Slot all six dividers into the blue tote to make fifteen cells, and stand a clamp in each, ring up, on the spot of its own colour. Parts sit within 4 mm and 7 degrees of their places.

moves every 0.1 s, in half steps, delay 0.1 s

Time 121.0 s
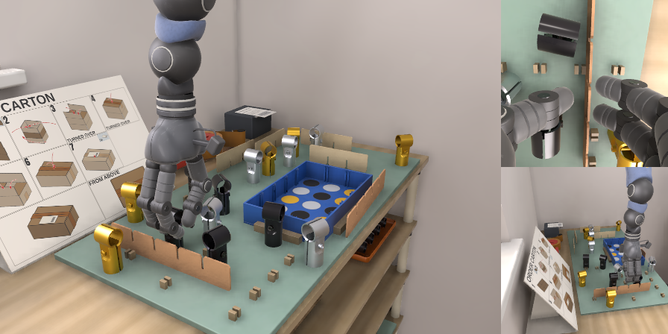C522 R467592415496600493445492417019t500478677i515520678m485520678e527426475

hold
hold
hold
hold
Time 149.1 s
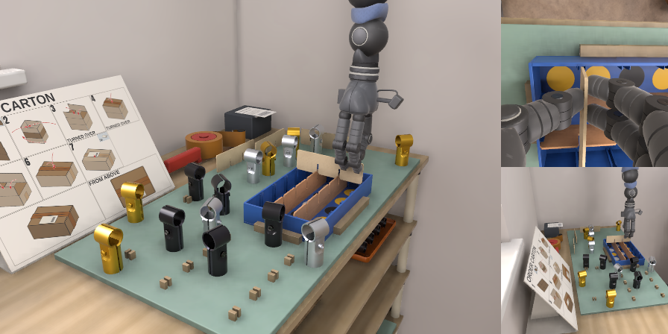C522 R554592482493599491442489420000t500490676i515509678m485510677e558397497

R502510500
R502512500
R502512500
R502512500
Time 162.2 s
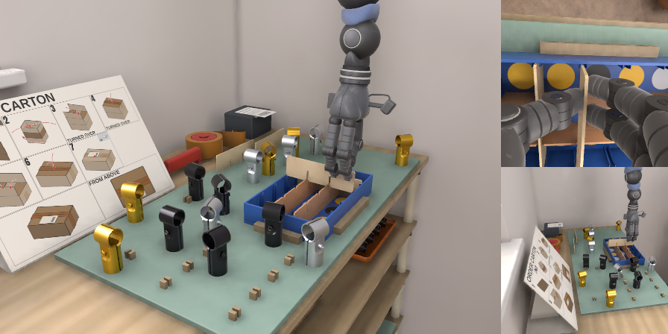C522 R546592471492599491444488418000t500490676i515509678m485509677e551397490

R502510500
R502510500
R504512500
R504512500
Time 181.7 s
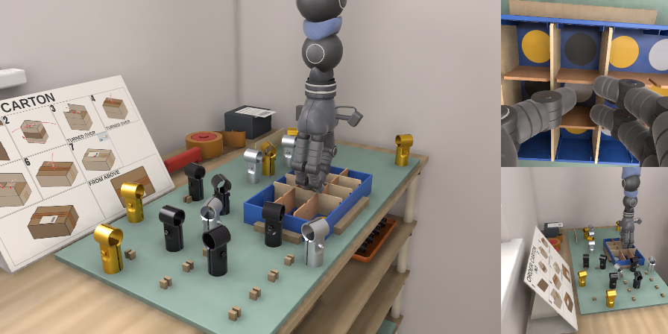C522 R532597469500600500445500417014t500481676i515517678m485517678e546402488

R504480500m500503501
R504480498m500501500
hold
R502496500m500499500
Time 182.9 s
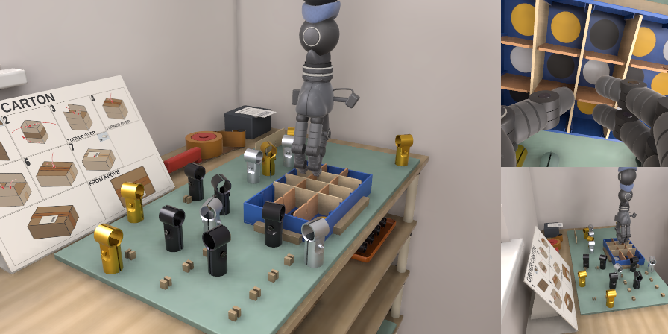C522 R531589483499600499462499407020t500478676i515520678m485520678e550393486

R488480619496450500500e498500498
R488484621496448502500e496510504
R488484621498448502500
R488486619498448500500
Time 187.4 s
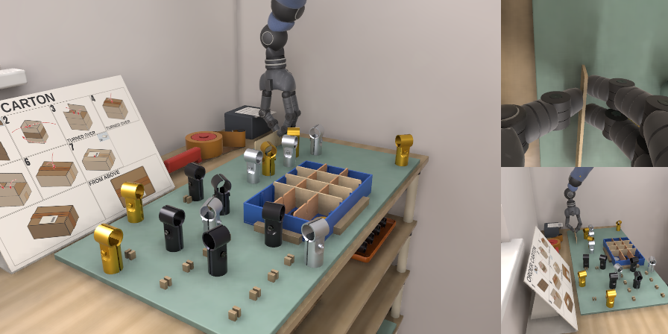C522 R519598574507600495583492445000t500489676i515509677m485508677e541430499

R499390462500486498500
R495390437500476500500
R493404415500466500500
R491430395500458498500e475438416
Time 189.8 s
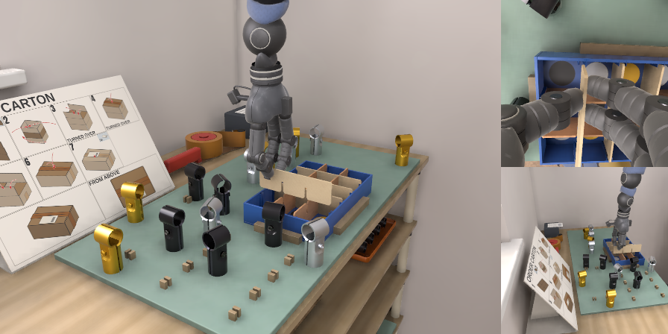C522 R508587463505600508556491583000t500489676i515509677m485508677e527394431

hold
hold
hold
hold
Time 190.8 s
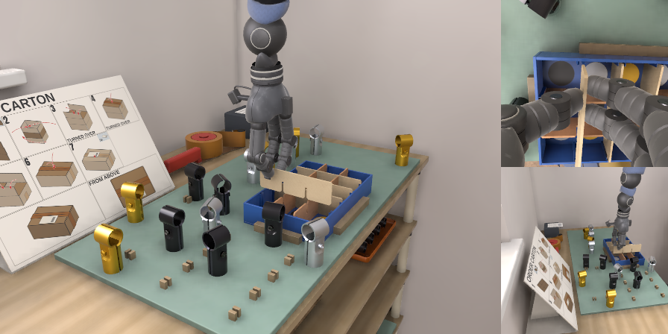C522 R508587463505600508556491583000t500489676i515509677m485508677e527395432

R506508502498498502500
R506508502498498502500
R504508502498498502500
R504508500
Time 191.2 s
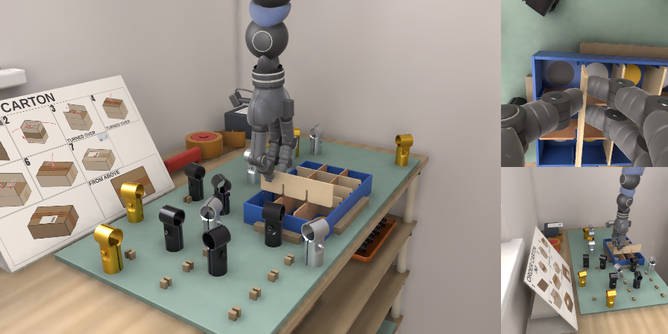C522 R509589463504600506554493584000t500489676i515509677m485508677e526397434

R504508500
R502508498
R502508500
R504510500
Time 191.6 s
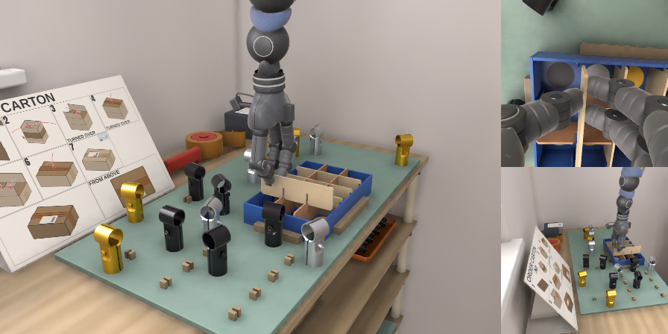C522 R509592463504600506554493584000t500489676i515509677m485508677e525398435

R504512500
R504512500e488524503
R504512500
R504510500
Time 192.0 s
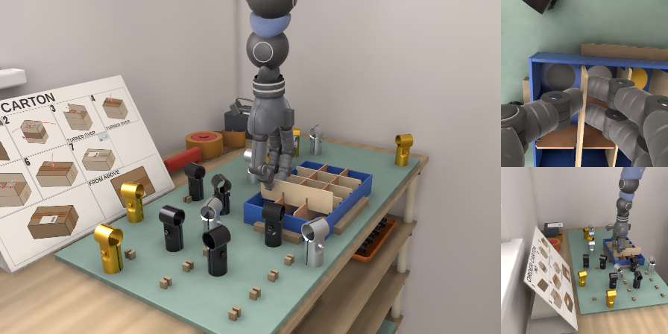C522 R509594463504600506554493584000t500489676i515509677m485508677e524401436

R504510500
R504510500
R504512500
R504512500
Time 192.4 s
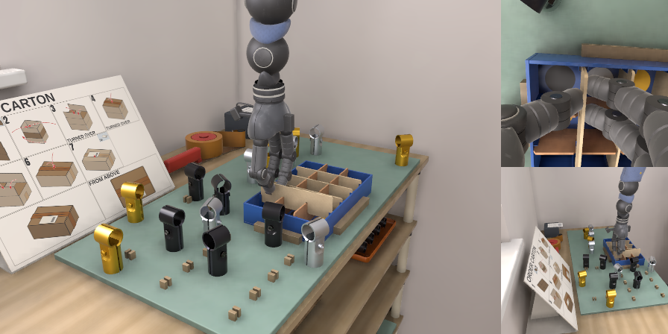C522 R508596463504600506554493584000t500489676i515509677m485508677e523403437

R506510500
R506510500
R504510500
R504510500
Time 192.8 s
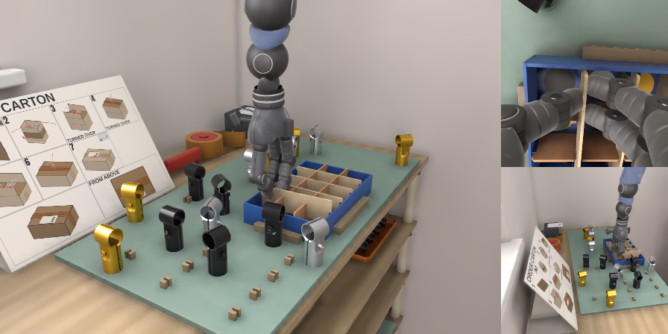C522 R509599463504600506554493584000t500489676i515509677m485508677e522405438

R504510500
R504510500
R502508500
hold
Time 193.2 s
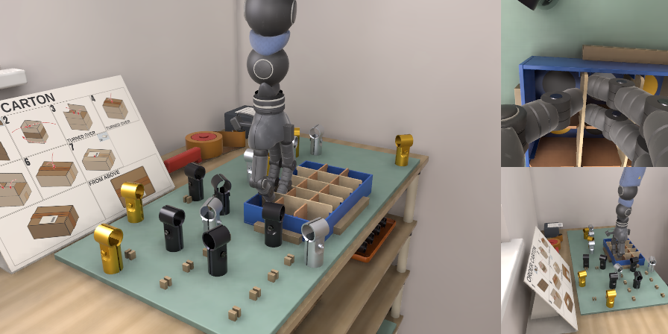C522 R509601463504600506554493584000t500489676i515509677m485508677e521407439

R502496500
hold
hold
hold
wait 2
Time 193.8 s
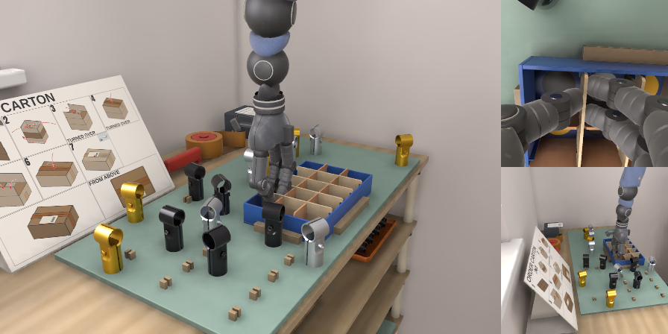C522 R509601463504600506554493584000t500489676i515509677m485509678e522407439

Rt500521489i500484493m500483493
Rt500510496i500493497m500492497
Rt500499500i500501500m500501500
Rt500498500i500502500m500502500
Rt500497500i500502500m500503500
Rt500497500i500503500m500503500
Rt500494500i500506500m500506500
hold
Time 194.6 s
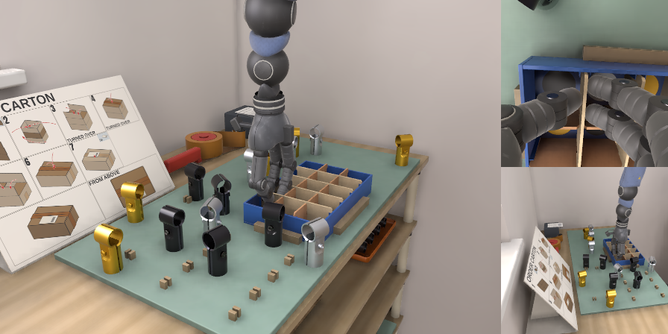C522 R509601463504600506554493584005t500485676i515512678m485512678e521407439

Ri500504500m500504500
hold
R504496500m500502500
R500478498500504500500t500500501
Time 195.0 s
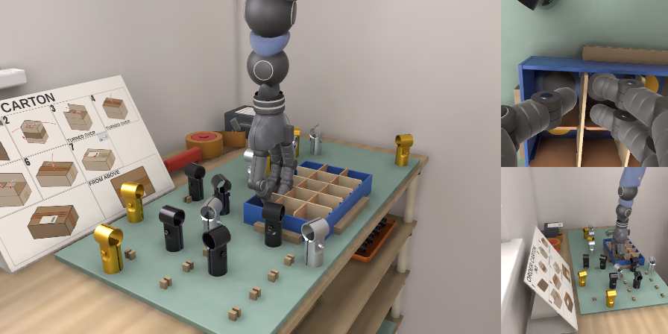C522 R509601463504600506554493584014t500481676i515517678m485517678e522407439

R496454496500508500500t500497501i500503501m500503501
R483436485502522498500t500489500i500512500m500511500
R468434473504540496500t500487500i500514500m500513500e517460483
R453444464506556495500e513474489
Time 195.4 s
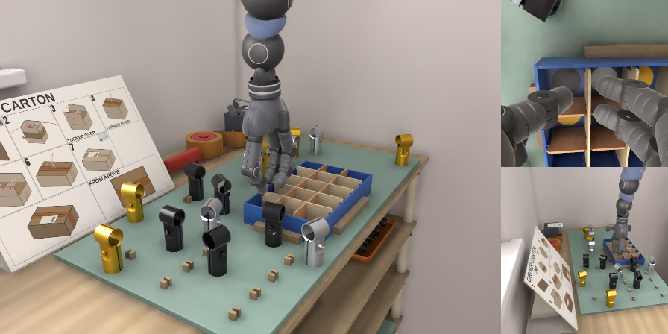C522 R505590460506600506567491574032t500472677i515526678m485526678e526397436

R443460459507564493500e506492504
R439474459505568492500e498510520
R439482461505568492500
R443488461503568492500
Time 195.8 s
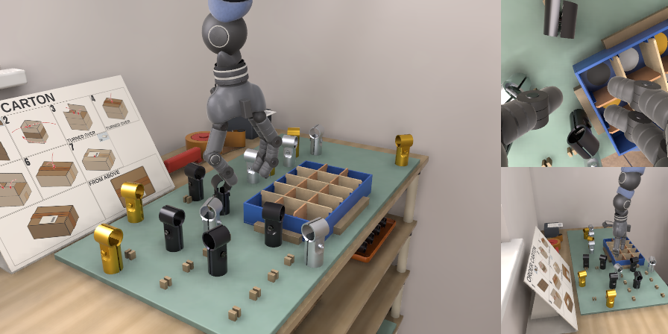C522 R492584452514599505593485534042t500467677i515532678m485531678e527396438

R445492459501568492500
R447494459501564492500
R449496464501560492500e486550545
R460500471500548494500e487546537
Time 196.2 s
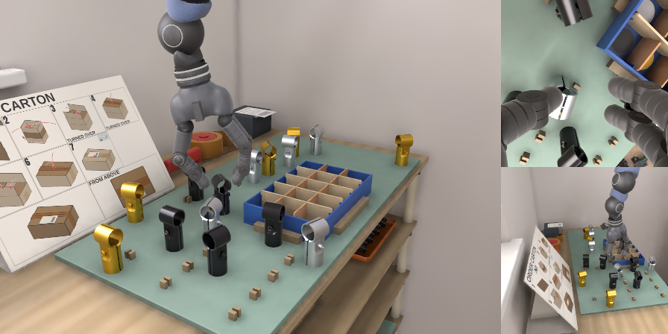C522 R480583443522598497597478488042t500467677i515532678m485531678e526402448

R474504480498534496500e489540531
R487504487498520500500
R496504496500510500500
hold
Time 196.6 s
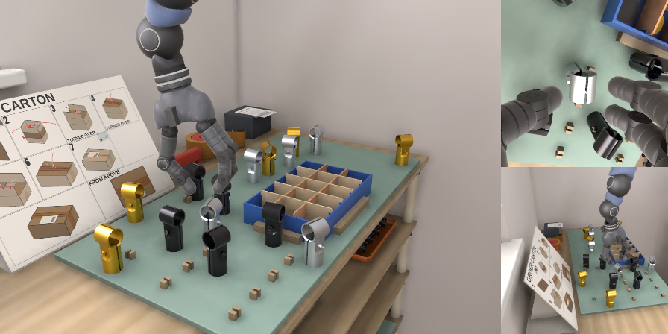C522 R476585440523597493593476472042t500467677i515532678m485531678e525406453

hold
R508518497t500501500i500499500m500499500
R512538495t500503499
R512544497t500506498i500496499m500496499
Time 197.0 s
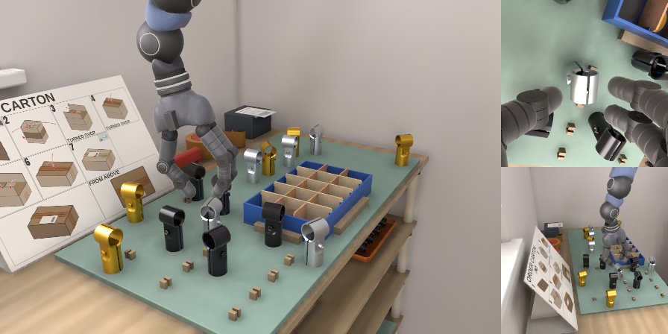C522 R477589440523597493593476471040t500468677i515531678m485531678e524410453

R510532499t500501500i500499500m500499500
R508518499t500504499i500497499m500496499
R508508499t500502501i500497501m500497501
Rt500503501m500496501
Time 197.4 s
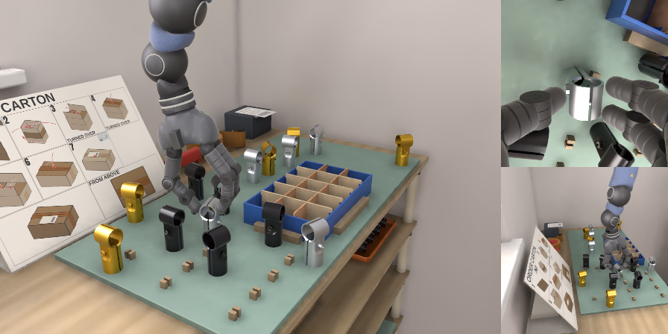C522 R478595439523597493593476471033t500472676i515528677m485527677e522414454

Rt500503501i500497501m500497501
Rt500499500i500495500m500495500
Ri500498500m500500499
Rt500506498i500496498m500495498
Rt500513497i500494498m500493498
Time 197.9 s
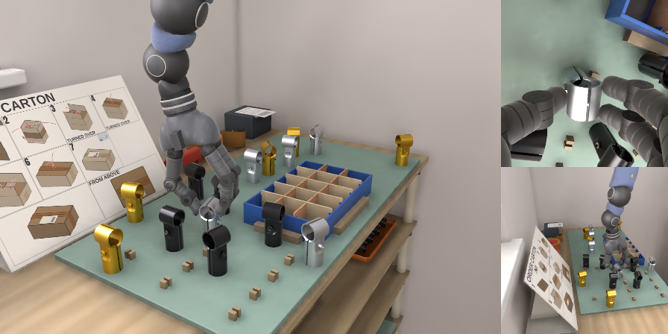C522 R478595439523597493593476471031t500472676i515525678m485525678e522414454

R504492500t500516495i500491497m500490497
R506468500500502500500
R510438501500508502500i500490497m500489497e518464503
R524410500500524502500e531430495
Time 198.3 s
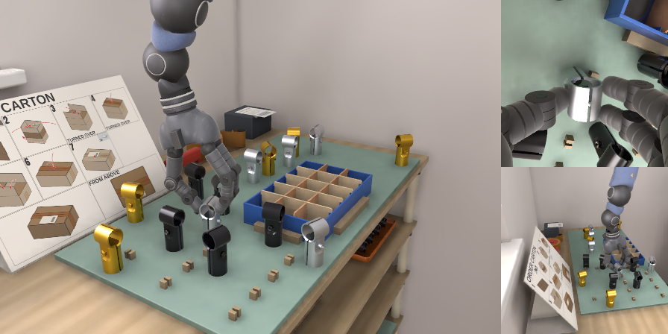C522 R478591439523597493592476470028t500475676i515525678m485525678e525409455

R542398503500540500500t500513496e540414483
R554414504500552500500e539424487
R560440507498558498500e536446507
R561462509498564498500e539466543
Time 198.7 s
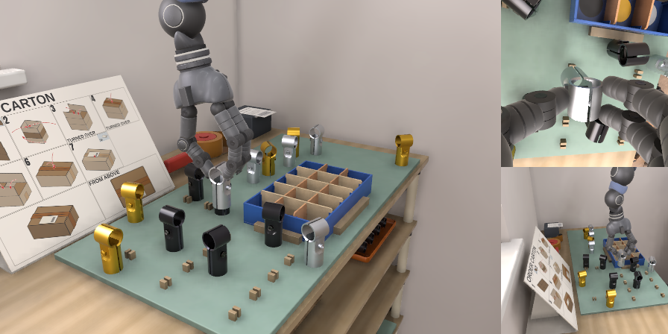C522 R487574440518597487580477444028t500475676i515525678m485525678e535390453

R565478509498570498500e544480574
R569490510500572500500e545488584
R572494508500572500500e544492576
R574498504500572498500e539498567
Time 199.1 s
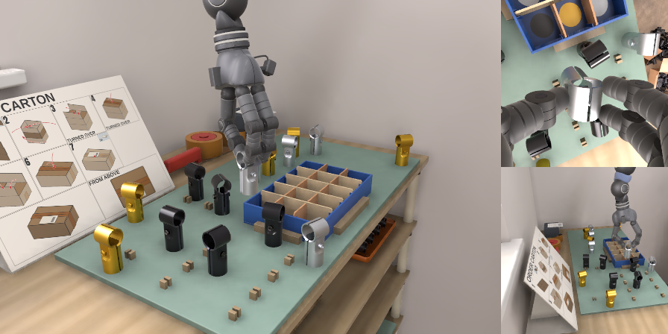C522 R500570442510597478542476413028t500475676i515525678m485525678e546384468

R574502504500572498500e535502559
R572506504500572500500e530502553
R572510506500572500500e526506546
R570514506500570500500e519512542
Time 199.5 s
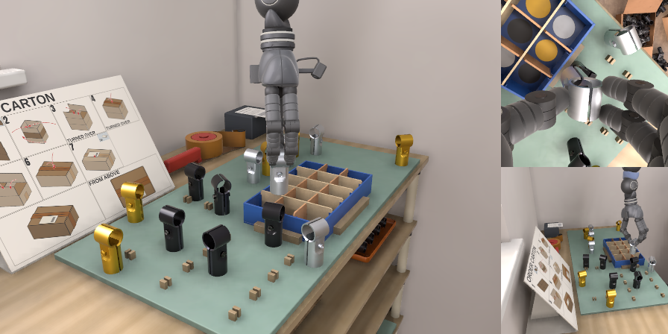C522 R514571442498597476492476403028t500475676i515525678m485525678e553383478

R568520506500568500500e509520535
R554524502500554500500
R538526501500536500500
R522520502500520500500
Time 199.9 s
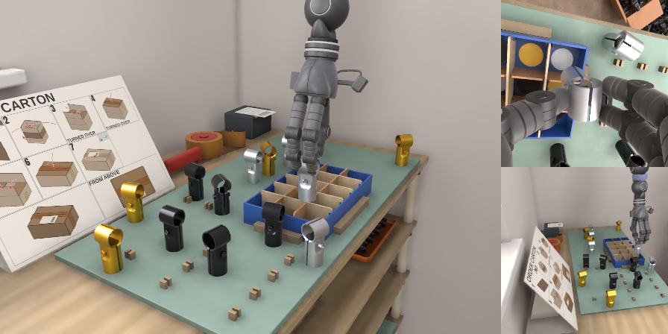C522 R526576443488597479452475416028t500475676i515525678m485525678e554387484

R512512501
R504502500500502500500
R504498500
hold
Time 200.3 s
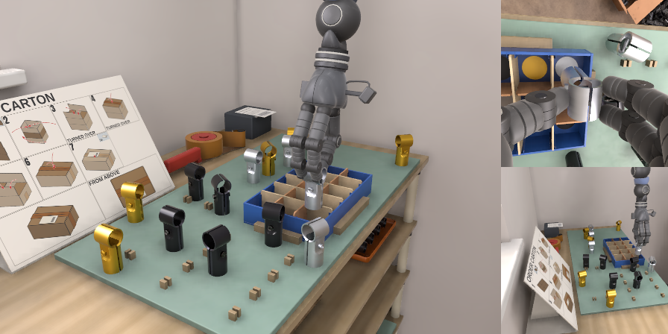C522 R528579444486597479446475419028t500475676i515525678m485525678e554389485

hold
R504516502
R504536502498498502500
R504550502
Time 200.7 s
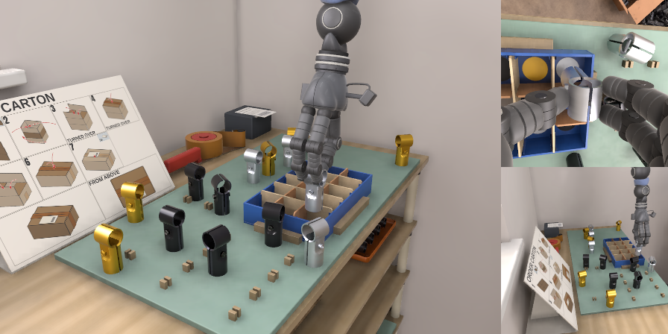C522 R528583444486597479447475419028t500475676i515525678m485525678e552393487

R502552502
R502542500500500502500
R504528500
R504512500
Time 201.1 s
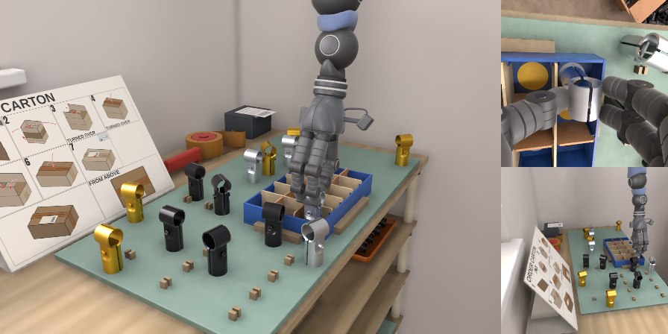C522 R528593444486597478447474419028t500475676i515525678m485525678e548403490

R504504498t500510497i500492498m500491498
R504500500t500503499i500497499m500497499
Rt500499500i500501500m500501500
Rt500498500i500502500m500502500
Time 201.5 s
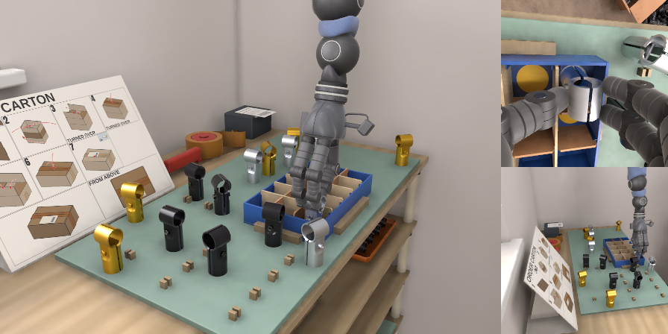C522 R528594444485597478447474419030t500474676i515526678m485526678e547404491

Rt500498500i500502500m500502500
hold
Rt500499500i500501500
Rt500499500
Rt500499500
Rt500499500
R502496500t500499500
R502492500
R498474498500498500500
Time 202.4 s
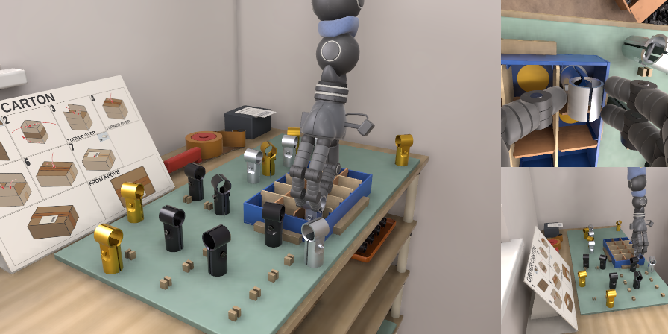C522 R528594444486597478447474419035t500471677i515528678m485528678e547404491

R492454497500496500500t500496500i500503500m500504500e511460483
R477446492500492500500
R459452487500486500500
R438468479502482498500
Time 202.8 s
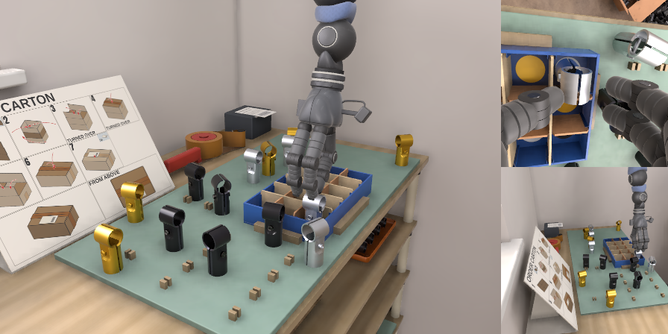C522 R524585443486597478451474417041t500467677i515531678m485531678e550395487

R427486480502480498500
R441502483502482498500
R463508491500488500500
R484506495
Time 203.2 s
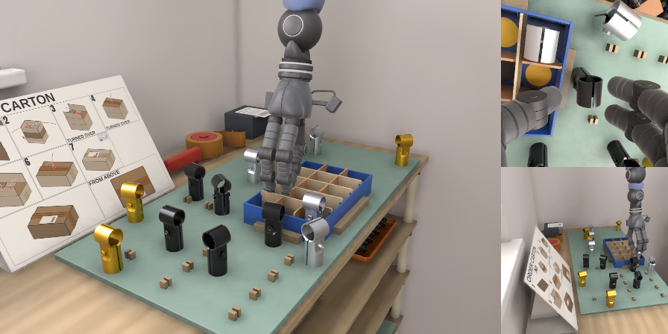C522 R511584439491597478462476411042t500467677i515531678m485532678e548397485

R498504498500498502500
hold
hold
R502498500
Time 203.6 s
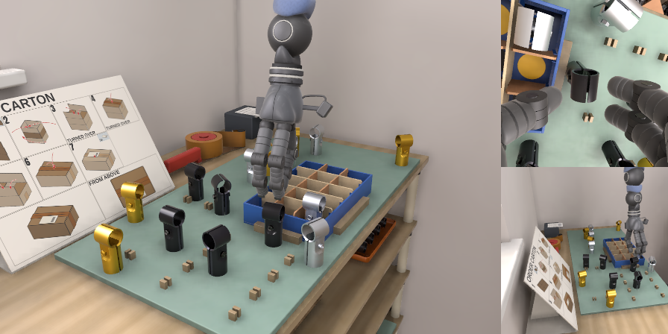C522 R510585439491597477464475410042t500467677i515531678m485532678e547398485

hold
hold
hold
R500518494500502500500t500502499i500498499m500498499e484528503
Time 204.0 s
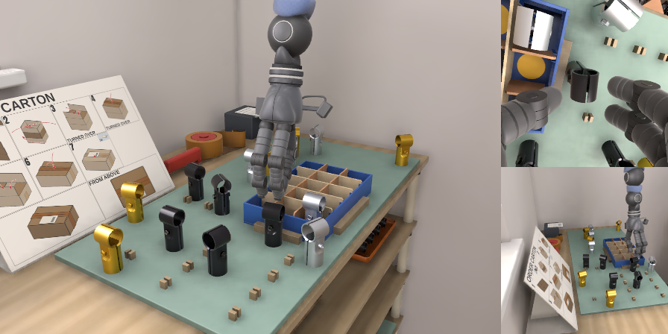C522 R509585439491597477464475410042t500467677i515531678m485532678e547398486

R499538490500504498500t500505499i500496499m500495499e473548506
R499542490500504498500t500502500i500499500m500498500
R497532494t500504500i500497500m500497500
R500518494500502502500t500503501i500496501m500496501
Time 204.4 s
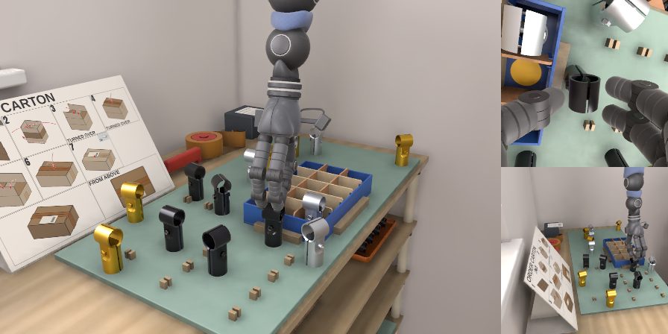C522 R508592437491597478461476411037t500470676i515529678m485529678e543406487

R502508496t500504500m500495500
R504500498t500504500i500496500m500495500
Rt500499500i500499500m500499500
Rt500505499i500496499m500496499
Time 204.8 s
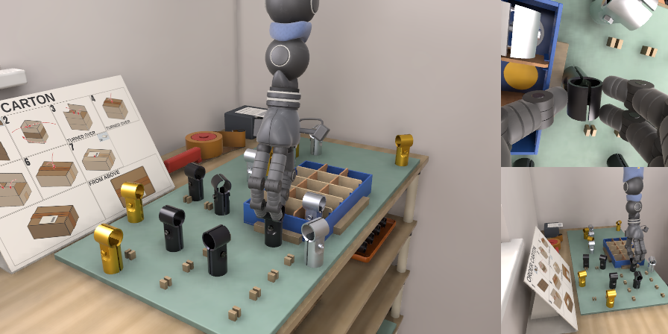C522 R508595437491597478461476411030t500473677i515526678m485525678e542408487

Rt500510497i500492498m500492498
Rt500514495i500489496m500489496
hold
R502492500t500514496i500489497m500489497
R502468502
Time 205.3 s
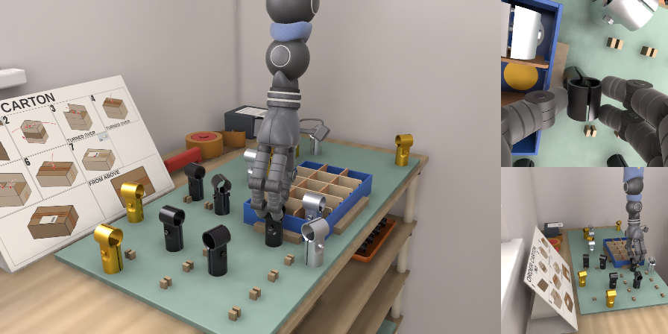C522 R508595437491597478461476411028t500474676i515524678m485524678e542408487

R501440510500502500500
R500422528500506500500
R498422550500512500500e537432489
R494442572500518500500e534450497
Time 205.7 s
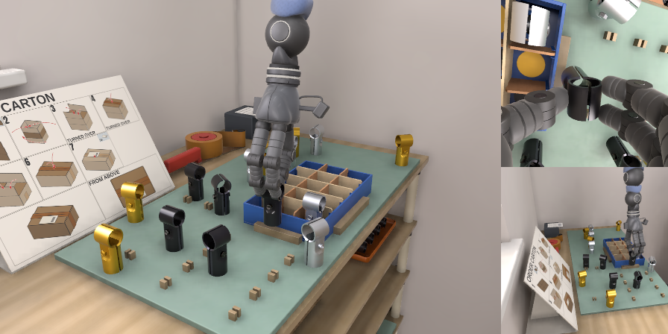C522 R508581442489597478457476413028t500474676i515525678m485525678e549394485

R493468588500520500500e525474508
R494490576500518500500e515498515
R496502552500512500500e503508512
R500508524500506500500
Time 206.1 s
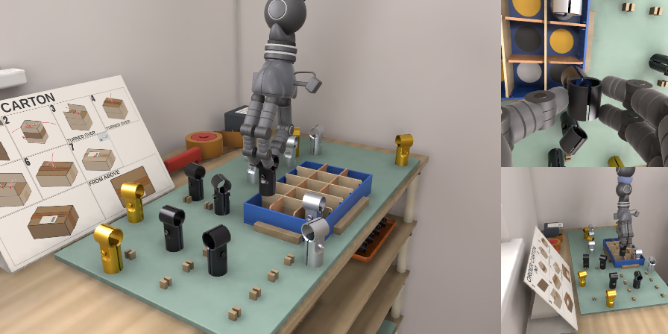C522 R506578457487597479447476419028t500474677i515525678m485525678e554390487

R501504508
hold
R504496500
hold
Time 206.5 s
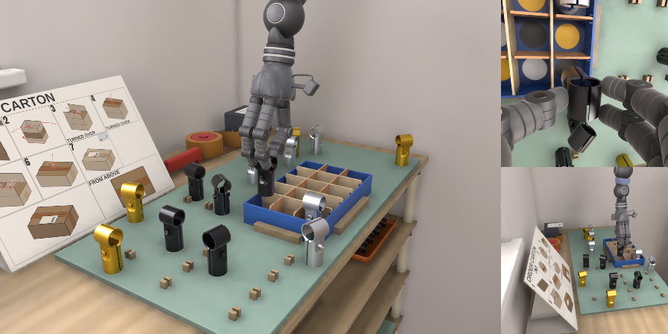C522 R506579458487597480446476420028t500474677i515525678m485525678e554391487

hold
R502516502502500502500
R502536502
R502550500
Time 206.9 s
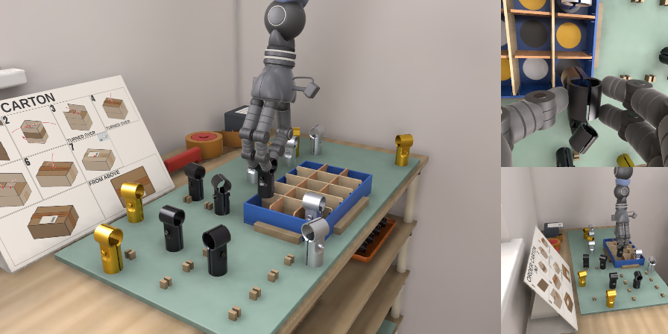C522 R506583458486597480446476419028t500474677i515525678m485525678e552394488

R502550500500500502500
R504540500
R506528500
R504514500
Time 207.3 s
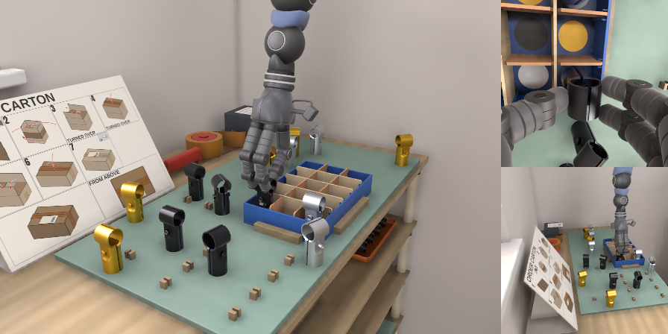C522 R505592459486597480446475419028t500474677i515525678m485525678e548403491

R504506500t500510497i500492498m500491498
Rt500503499i500497499m500497499
Rt500499500i500501500m500501500
Rt500498500i500502500m500502500
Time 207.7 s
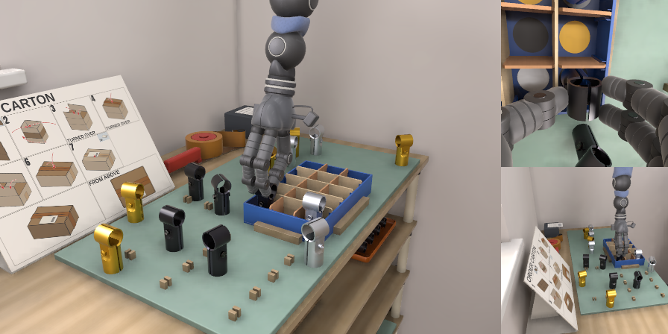C522 R505594459485597480446475419030t500473677i515525678m485525679e547404491

R504496500t500497500i500503500m500503500
hold
Rt500499500
hold
hold
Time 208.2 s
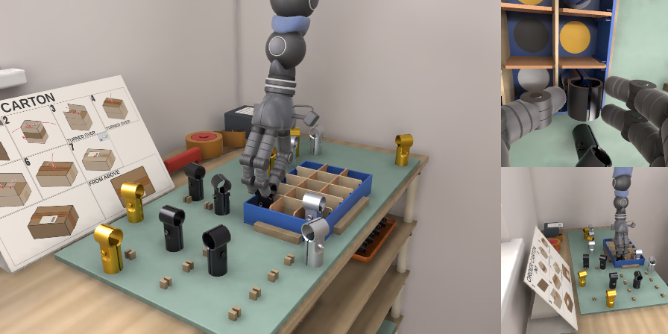C522 R506593459485597480446475419035t500470677i515528678m485528679e548404491

hold
R494474501
R482452502500498500500t500497500i500503500m500503500e507472487
R454444502500494500500e505472484
R427452504500492500500e497490488
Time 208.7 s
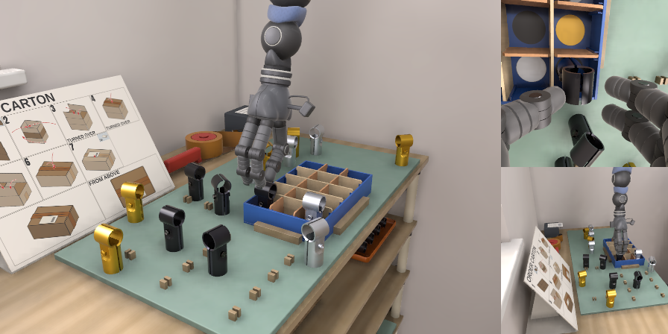C522 R501586459486597480448476418039t500468677i515530678m485530679e549398489

R401466506500490500500e487512493
R387480509500488498500e474532494
R379492508498486500500e466550497
R379496510500488500500e462558497
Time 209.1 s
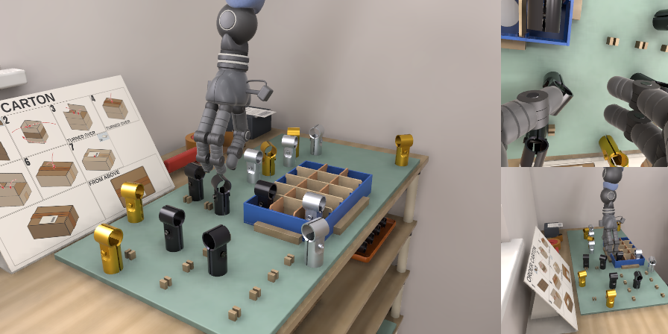C522 R478582460489597479455476414041t500467677i515531679m485531679e546402487

R381500508500488502500e458566495
R383502508500488502500
R389504507500488502500
R395504507500488502500
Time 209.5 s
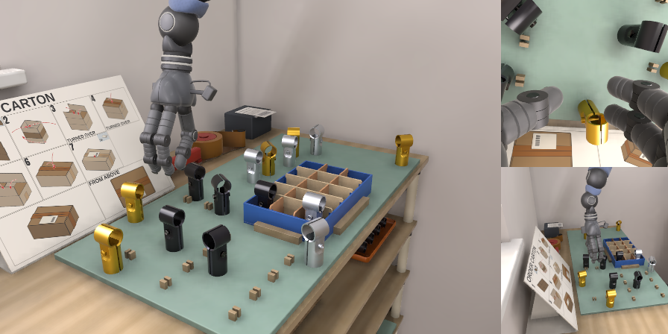C522 R452583462491597477463476410041t500467677i515531679m485531679e538414485

R419504507502492502500
R447504506502496502500
R476502502500498502500
R492498499500498502500
